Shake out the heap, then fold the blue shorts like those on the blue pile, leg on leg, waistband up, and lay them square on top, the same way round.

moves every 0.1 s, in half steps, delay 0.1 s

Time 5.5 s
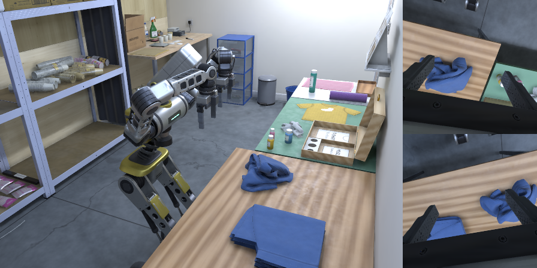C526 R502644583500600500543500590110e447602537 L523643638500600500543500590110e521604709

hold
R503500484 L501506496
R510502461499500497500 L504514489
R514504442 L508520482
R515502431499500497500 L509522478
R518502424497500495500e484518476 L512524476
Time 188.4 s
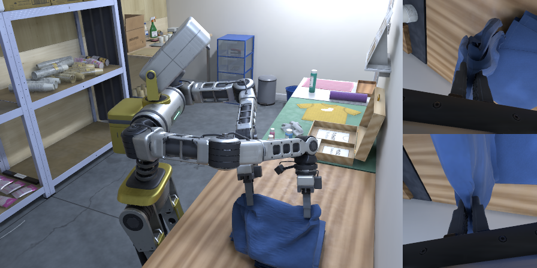C526 R577674465502590457533540586009e513611457 L535674481507585448531548582010e540609579

R512526527495498496500 L511528526494500500500
R512528527 L512528527494498500500
R511528525496498499500 L511526525496498501500
R508516515 L508516515
hold
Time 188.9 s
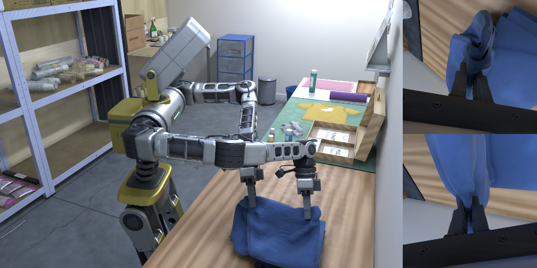C526 R580681472504589454532542585009e516615464 L538681488507583444530551580010e542614586

R501500498
hold
hold
hold
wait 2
R495476490500500500500 L494476492
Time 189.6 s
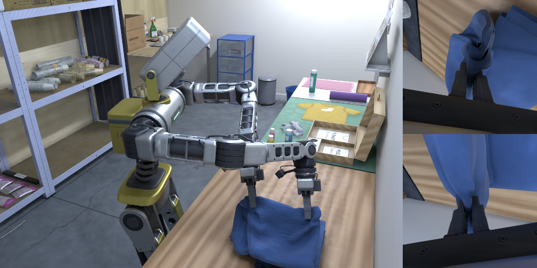C526 R580681471503589454532542585009e516615464 L538681487507583445530551581010e542614586

R491454481501500503500 L491454482502502501500
R489446475501502503500 L488444477e492466479
R488448473501502503500 L487448475501502503500
R486450472501500504500 L486448470501502503500
R485452468 L485452468501502503500
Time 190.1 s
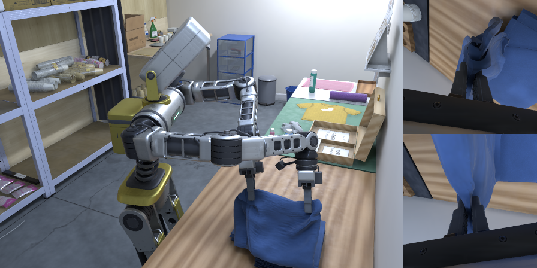C526 R577668465501590456532542585009e512608458 L535668481504584446531550581010e540607581

R481456460501502503500 L482456463501500503500
R478460455501502504500 L478460455501500503500
R475464448498502506500 L475464448499502502500
R474468443496502505500 L474468443497502503500e478492451
R471476440496500505500 L473474441494500505500e476496450
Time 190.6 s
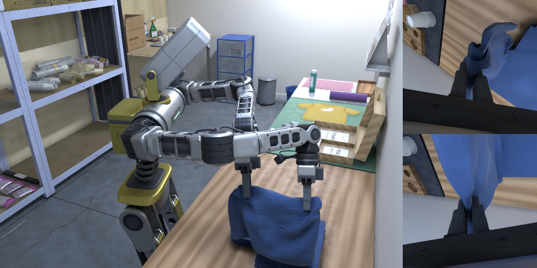C526 R571657452497590456532543584009e506602449 L529657468501585447531550581010e535604569

R471482438496500505500 L471480438492500506500e476506450
R472490443496502505500 L472490443492502506500e478512457
R476498448494502505500 L476500448494502505500
R482510459494500505500 L480510458494500505500
R485518468494500505500 L483518467493500502500
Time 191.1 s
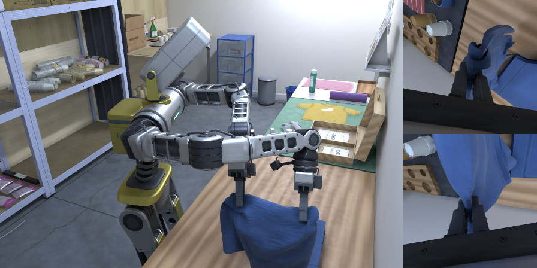C526 R564656437492588453531547582009e499602441 L522656453497581442529556578010e529607557

R488528477492500504500 L488526477493500502500
R492534485493500502500 L494532486493500502500
R495538490495500503500 L495538490493500502500
R498538493495500503500 L496538492495500503500
R499524497 L499524497
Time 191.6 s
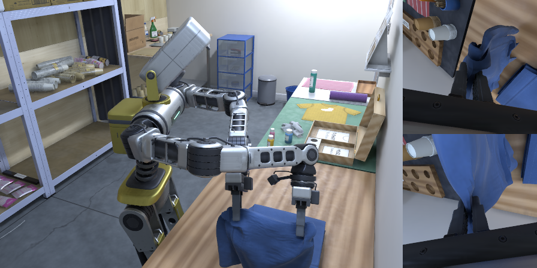C526 R562666432490585448530553579009e499606440 L520666449495578438528561574010e528614555

hold
hold
hold
hold
hold
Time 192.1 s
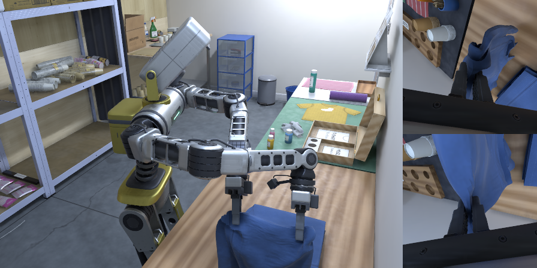C526 R561666433490585448530553580009e499606440 L520666449495578438528561574010e528615555

hold
hold
hold
hold
R502502501 L500502500
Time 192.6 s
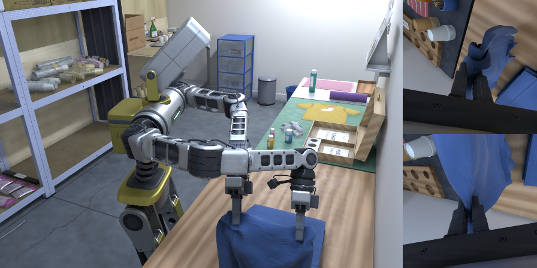C526 R561666433490585448530553580009e499606440 L520666449495578438528561574010e528615555

R503514505 L501514504497500501500
R505526510 L503526509
R507530513 L507530513e508510509
R506530514 L506530514e508506509
R506528514498498499500 L506528514
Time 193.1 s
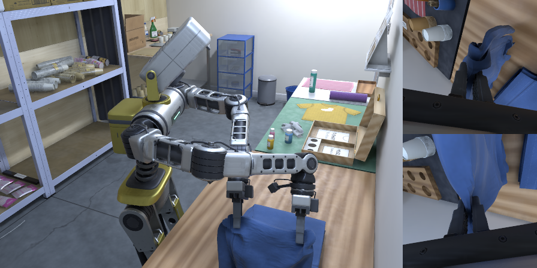C526 R563673436490585448530553579009e502609442 L522673452495577437527562574010e529618557

R508524515 L507528517
R509522518 L507524517
R509520519 L509522518
R510520522 L510518520
R512516523 L510516522
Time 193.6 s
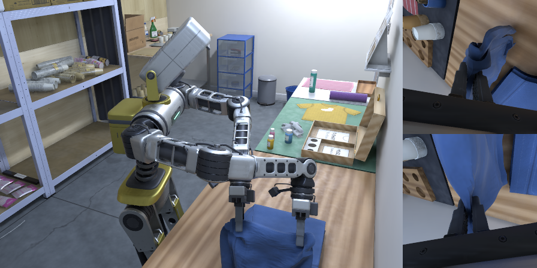C526 R565679441490584447530553579009e505613445 L524679457495577437527562574010e532621561

R513512525 L511514526500498500500
R512512529499498497500 L514512530
R514510534 L514510534
R518508537499498497500 L516508536499500497500e517492533
R519506540499498497500e519502531 L519506540499498497500e514484534
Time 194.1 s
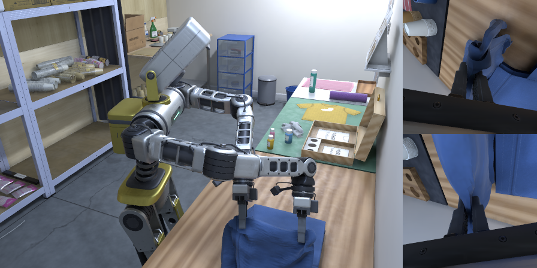C526 R569682449492584446530553579009e510615451 L527682465496577436527562574010e536620569

R519506540499498497500 L521506540499498497500
R520506542499498497500 L520506542
R520510544499498497500 L518508543498498499500
R522508543499496496500 L520508542499498497500
R520508542 L520508542
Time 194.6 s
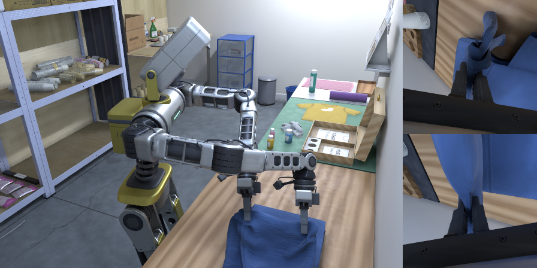C526 R575684460496584446530553580009e515617461 L533685476499576435527562573010e540619580

R518508541501498496500 L518508541501498498500
R518510541502498494500 L518510541
R521510540502498494500 L519512540499498497500e507494538
R521512540502496494500 L519512540
R519512540 L519512540498498499500
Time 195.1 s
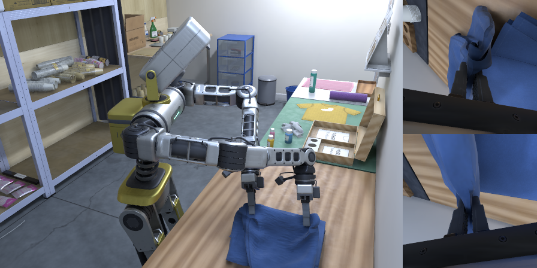C526 R580687472500585447530550581009e518620470 L538687487501576435527562573010e542619590

R518512535499498496500 L518512537498498499500
R512506523 L511506525
hold
hold
hold
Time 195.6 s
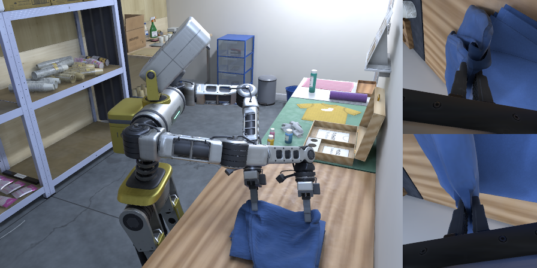C526 R582689477502585447531550581009e519622475 L541689493502576435527563573010e543620595

hold
R500500500
hold
L500500500
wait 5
R508512515501498496500 L507510517501498498500
R516522530502498494500 L515520532
R518526537502496494500 L520524538499498497500
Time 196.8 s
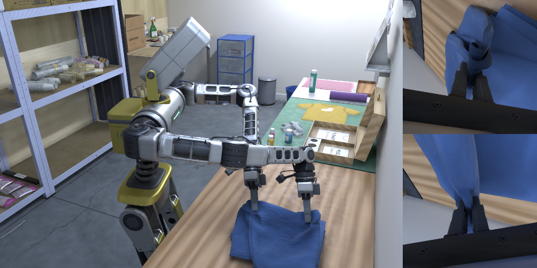C526 R583691479504585448531548582009e520624478 L542691495503576435527562574010e543621598

R518524537502496494500 L518524537499498497500
R517524533502496494500 L516524535499498497500e499508529
R516522530500496494500 L517522533499498497500e499504523
R514524528502498494500 L514520530501498498500
R513522525 L512520527501498498500
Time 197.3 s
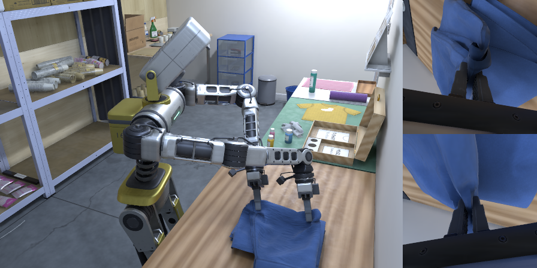C526 R588698489510586450532545583009e520629488 L547698505505575434527562573010e543623605

R511522525503498497500 L511520525
R512520523 L512520523499498497500
R510520520501498496500 L510520520
R511518518501498496500 L509518519
R507512511 L505512512
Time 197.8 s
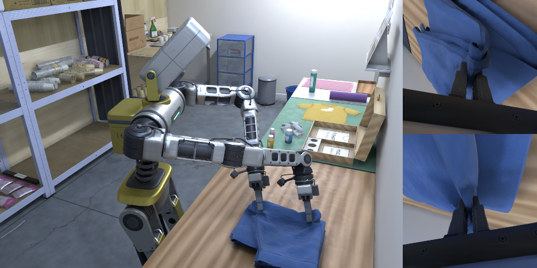C526 R591704495512586451532543584009e519635499 L550704511507575434528562573010e542627610

L501504504500498500500
hold
hold
R503502503499498496500 L502498507
R505502506501498492500 L505500512
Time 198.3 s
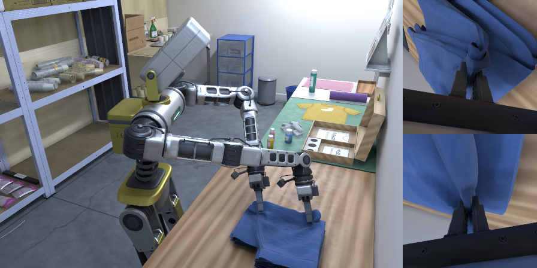C526 R591704495513586451532543584009e519635500 L550704512507575434527562573010e542627611

R506502508501498492500 L506500514
R506502506499496491500 L506500514
R506502508499496491500 L504502514
R505502506499496491500 L504502514
L503500509500500500500
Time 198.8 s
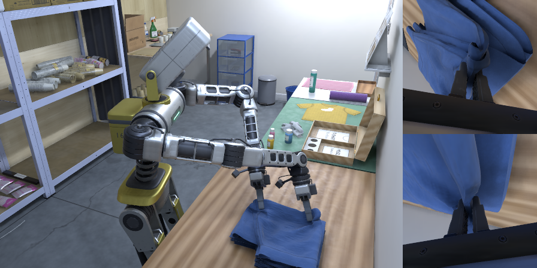C526 R592704498521585451533541585009e519634495 L551705515507575434527562573010e542626613

L501500504
hold
hold
R500500500
hold
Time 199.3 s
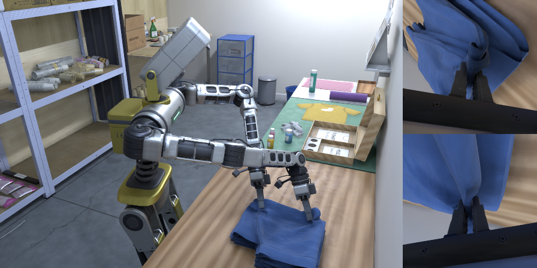C526 R592704498522584451533541585009e520633494 L551705515507575434527562573010e542626613

hold
hold
R503502499500500500531 L501500503500500500530
hold
hold
hold
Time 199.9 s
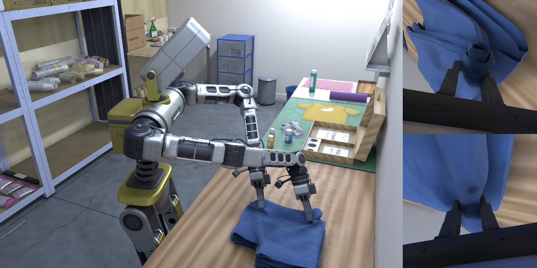C526 R592705498522584451533541585040e519634495 L551705516507575434527562573040e542626613

hold
hold
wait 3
R503494505501500496500 L499494510
R505486512503498490500 L499486523
R505478516504496487500 L499480529
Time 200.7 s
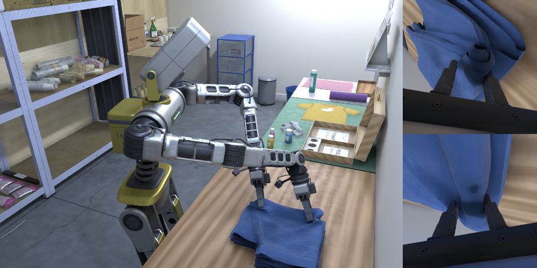C526 R593703499525584452534539586040e520632492 L551703518507575434527562573040e541625616

R505472518504496487500 L500476532
R500466519503498490500 L502472534502500501500
R497460522503498497500 L504468535
R491454520503500499500 L501466536
R484450516504500499500 L497462537
